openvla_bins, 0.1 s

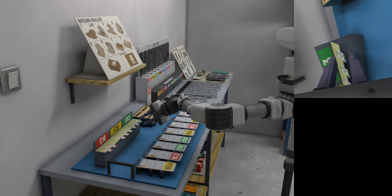R -16 110 1533, -81 41 43, 48 87 8, 24. Camera 632, -1 -96 -28

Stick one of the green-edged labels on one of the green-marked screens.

126 129 129 128 128 129 1
